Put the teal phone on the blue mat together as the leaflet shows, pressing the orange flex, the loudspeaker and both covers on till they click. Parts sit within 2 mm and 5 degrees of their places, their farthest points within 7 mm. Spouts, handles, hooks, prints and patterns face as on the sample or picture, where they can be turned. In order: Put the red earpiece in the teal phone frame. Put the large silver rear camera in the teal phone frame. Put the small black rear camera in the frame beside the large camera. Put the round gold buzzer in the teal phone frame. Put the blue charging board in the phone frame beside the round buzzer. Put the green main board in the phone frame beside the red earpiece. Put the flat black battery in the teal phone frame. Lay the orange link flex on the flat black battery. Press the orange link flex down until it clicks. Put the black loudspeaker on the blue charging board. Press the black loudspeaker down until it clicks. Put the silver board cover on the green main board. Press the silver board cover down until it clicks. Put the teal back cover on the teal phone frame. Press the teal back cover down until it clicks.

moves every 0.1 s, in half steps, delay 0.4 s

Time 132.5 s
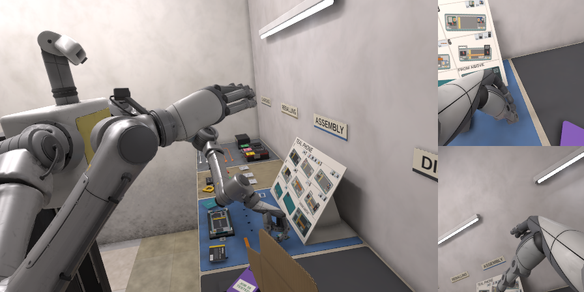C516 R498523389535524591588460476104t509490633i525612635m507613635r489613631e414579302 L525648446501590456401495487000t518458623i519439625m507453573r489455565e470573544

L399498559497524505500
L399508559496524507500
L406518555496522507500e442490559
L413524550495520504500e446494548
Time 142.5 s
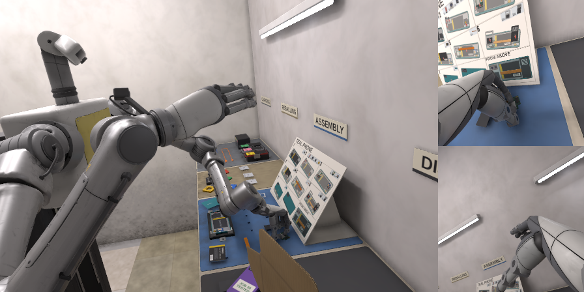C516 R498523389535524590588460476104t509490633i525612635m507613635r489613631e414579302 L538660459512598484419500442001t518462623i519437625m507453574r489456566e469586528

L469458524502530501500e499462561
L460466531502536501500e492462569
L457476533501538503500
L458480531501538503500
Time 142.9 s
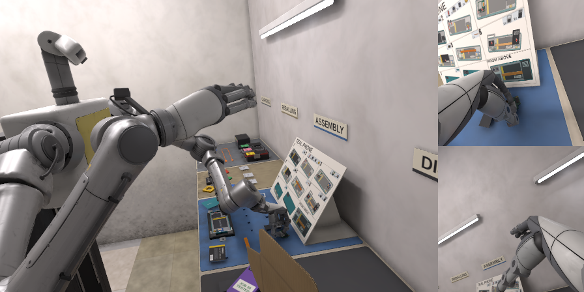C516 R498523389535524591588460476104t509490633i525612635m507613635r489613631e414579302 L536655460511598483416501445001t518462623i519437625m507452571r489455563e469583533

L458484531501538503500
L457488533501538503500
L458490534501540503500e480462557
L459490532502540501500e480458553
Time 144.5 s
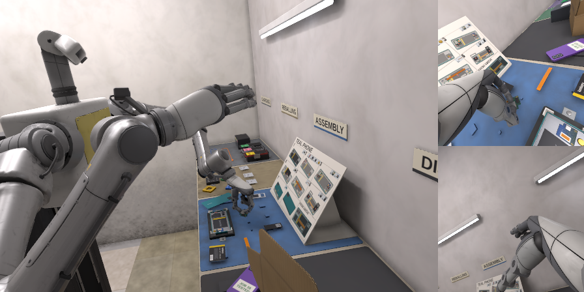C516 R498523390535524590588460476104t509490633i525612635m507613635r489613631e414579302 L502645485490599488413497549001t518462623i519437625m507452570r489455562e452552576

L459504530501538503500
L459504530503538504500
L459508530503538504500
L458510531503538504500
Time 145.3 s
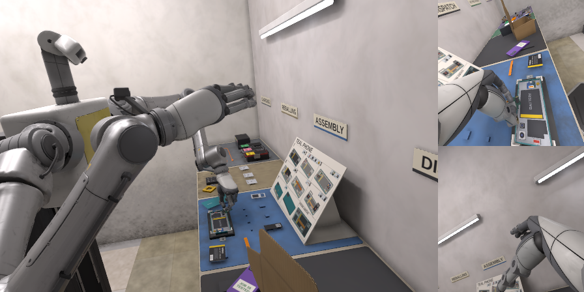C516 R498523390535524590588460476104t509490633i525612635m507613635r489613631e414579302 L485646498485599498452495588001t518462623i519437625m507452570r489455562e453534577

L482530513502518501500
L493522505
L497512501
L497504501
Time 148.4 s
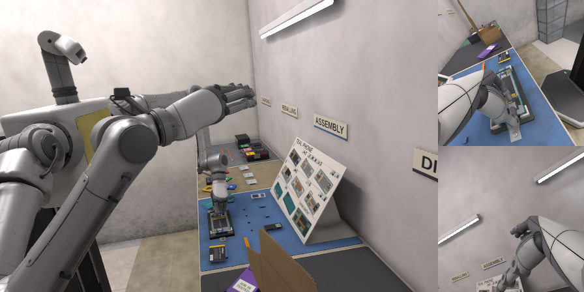C516 R498523390535524590588460476104t509490633i525612635m507613635r489613631e414579302 L475656505479598503481492598006t517465622i518434624m507453579r489456571e461533570

L498490499
L497482496500498500500t500502500i500498500
L498470487500490500500t499505500i499495500
L498464474498482499500t499509500i499492500
L499466461498474499500t498511500i499490500
L499474452498468499500t498512500i499489499
L499480447496464498500t498511503i499489502
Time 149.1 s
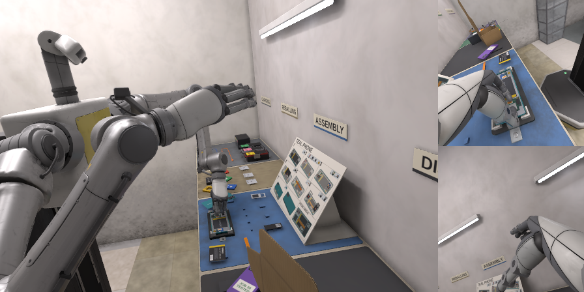C516 R498523390535524590588460476104t509490633i525612635m507613635r489613631e414579302 L475654504479598503479492598006t517465622i518433624m507453580r489456571e460531571

L501484448496462498500i499491503
L500488450496462498500t499505502
L498492449496462498500t500503501
L499494447496464498500
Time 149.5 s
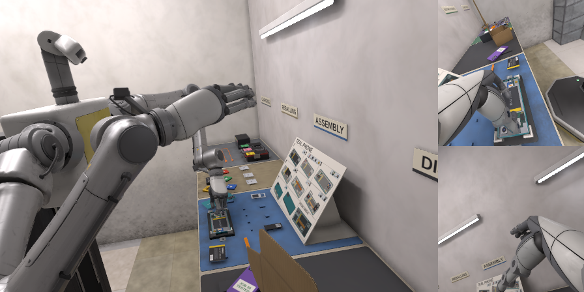C516 R498523390535524590588460476104t509490633i525612635m507613635r489613631e414579302 L475647494479598497457493590027t515479623i517419624m507453580r489456571e454536577

L499496447496462498500
L499498447496462498500e492574486
L498498446496464498500
L499500444496464498500
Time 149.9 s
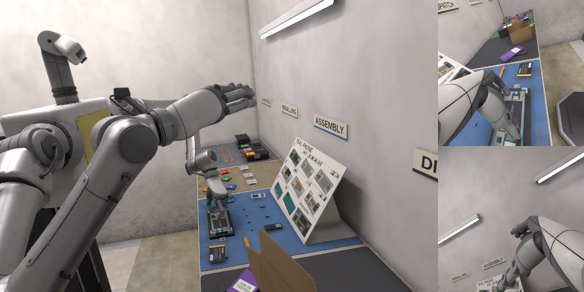C516 R498523390535524590588460476104t509490633i525612635m507613635r489613631e414579302 L475645484481598491437495577035t514484625i516414627m507453580r489456571e448550580

L499502444496462498500
L498502446496462498500
L499504447497464496500
L498508446497464496500e509574443
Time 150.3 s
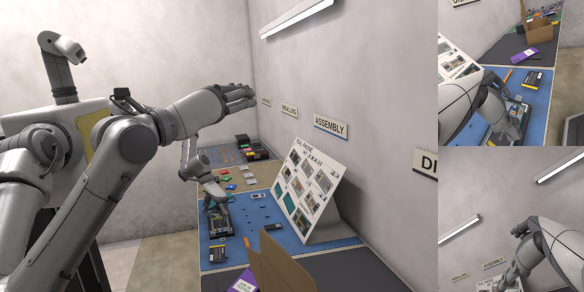C516 R498523390535524590588460476104t509490633i525612635m507613635r489613631e414579302 L476645473484597484419496558035t514485625i516414627m507453580r489456571e447565576

L498510446496464498500
L498512446498464499500
L498516446498464499500
L497522451498466499500e498568426
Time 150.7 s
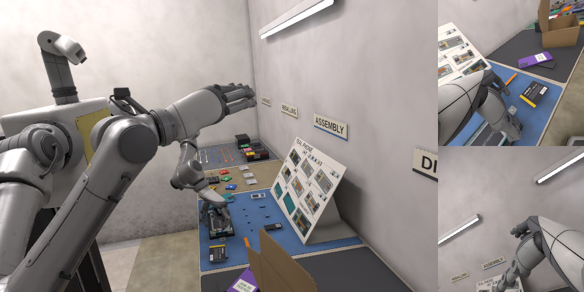C516 R498523390535524590588460476104t509490633i525612635m507613635r489613631e414579302 L476645461490597479406498534035t514485625i516414627m507453580r489456571e447581566

L496528457498470499500e494558433
L498526474499482497500
L498522487499492497500
hold
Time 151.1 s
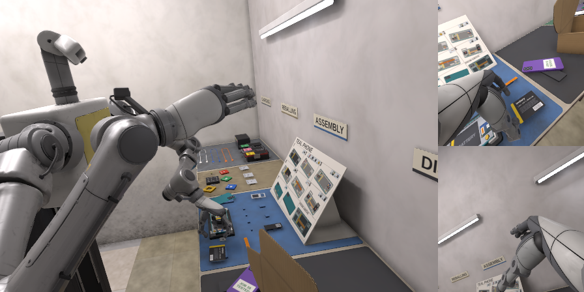C516 R498523389535524590588460476104t509490633i525612635m507613635r489613631e414579302 L477649450496597475400499508035t514485625i516414627m507453580r489456571e447597551

hold
L498500504500500500500
L499500502
hold
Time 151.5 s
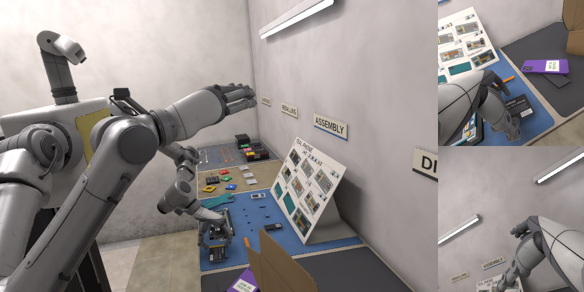C516 R498523389535524590588460476104t509490633i525612635m507613635r489613631e414579302 L477654444500597474400499496035t514485625i516414627m507453580r489456571e445602545

hold
hold
L499504497
L500510496
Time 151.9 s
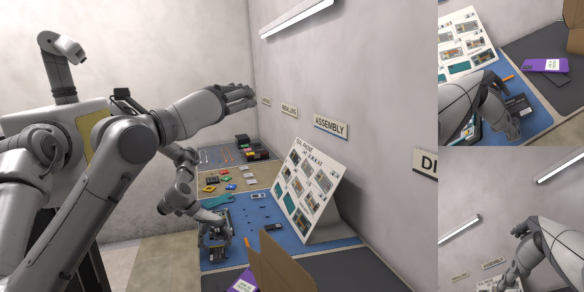C516 R498523389535524590588460476104t509490633i525612635m507613635r489613631e414579302 L477654444500597474400499496035t514485625i516414627m507453580r489456571e445602545

L500516496
L498516499
L497510501
hold
hold
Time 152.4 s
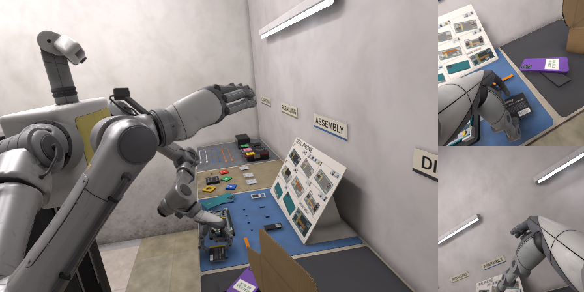C516 R498523389535524590588460476104t509490633i525612635m507613635r489613631e414579302 L477656443500597474400499496035t514485625i516414627m507453580r489456571e445603544

Lt500498498i500502498
L499500502t501495497i500506497
Lt501495497
Li501505498
Lt499499502i500502500
Lt500496502i501505500m500500497r500500498
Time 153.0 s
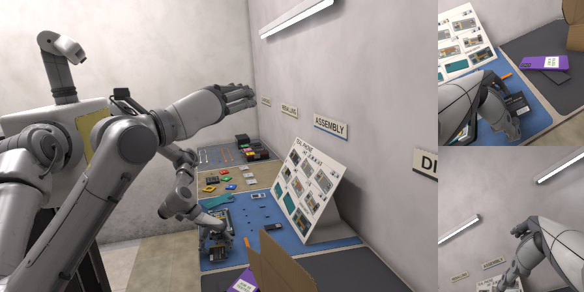C516 R498523389535524590588460476104t509490633i525612635m507613635r489613631e414579302 L477658443500597474400500496034t514484625i516415626m507453580r489456571e444604544

Lt500493501i501506499r500500497
Lt500492499i501507498m500500496r500500497
Lt501492499m500500497r500500497
Lt501492498m500500497r500500497
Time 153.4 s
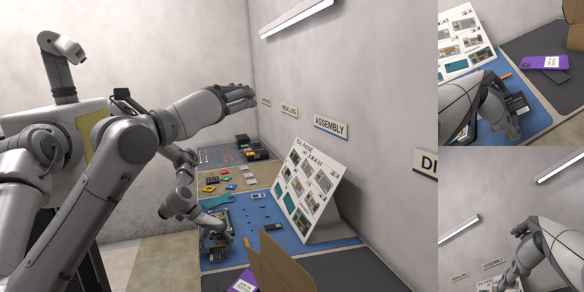C516 R498523389535524590588460476104t509490633i525612635m507613635r489613631e414579302 L477658443500597474400499496031t514482624i516418624m507453580r489456571e444604544

Lt501491498i501508498m500500497r500500497
Lt501491497m500500497r500500497
L497492501
L498482504t501491498m500500497r500499497e511492501
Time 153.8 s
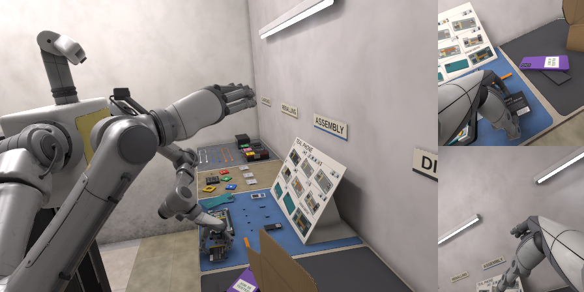C516 R498523389535524590588460476104t509490633i525612635m507613635r489613631e414579302 L477658443500597474400499496030t514482625i517418624m507453575r489456567e444604544

L499466511500498500500e514484508
L501456523502498501500t501491498m500500497r500499497
L501452548502498501500
L502454572504496502500t501491498m500499498r500499498e497460560
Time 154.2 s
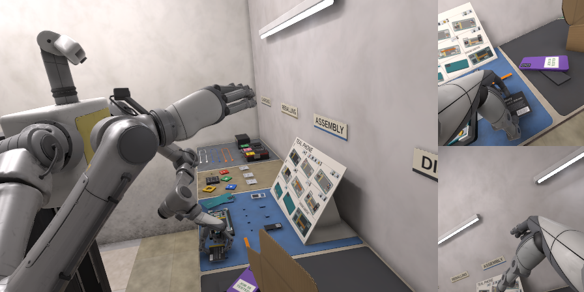C516 R498523389535524590588460476104t509490633i525612635m507613635r489613631e414579302 L477656443500597474400499496031t514482624i517418624m507453572r489456564e445603544

L502464592506496501500e488452576
L503476602506496501500e476448581
L503490607506494501500e464446585
L503502607506494501500e458444580
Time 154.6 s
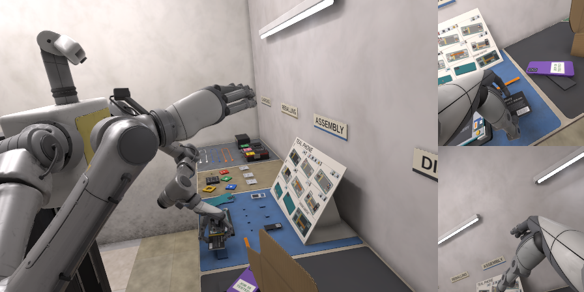C516 R498523389535524591588460476104t509490633i525612635m507613635r489613631e414579302 L478646455500597476400499494031t514482623i517418624m507452569r489455560e446597552

L502514599506496501500e457450570
L502522588504496500500e459458557
L500534566504496502500
L499538543
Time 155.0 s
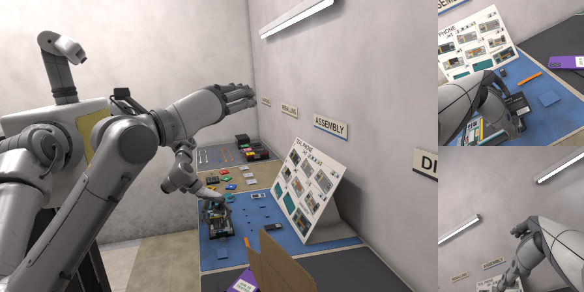C516 R498523390535524590588460476104t509490633i525612635m507613635r489613631e414579302 L478644474500598480400498490031t514482623i517418624m507452568r489454560e439586569

L500532521
L501522507501498498500
hold
L497504501
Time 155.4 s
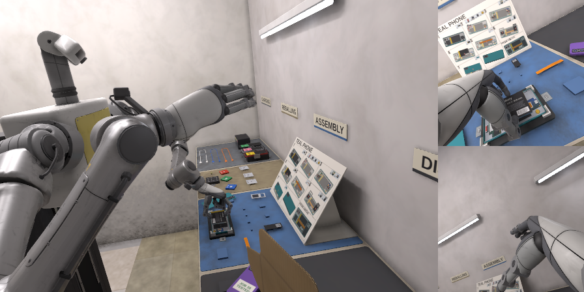C516 R498523390535524590588460476104t509490633i525612635m507613635r489613631e414579302 L479651489499598482401497488031t514482623i517418624m507452568r489454560e431581578

L497500501
hold
hold
hold
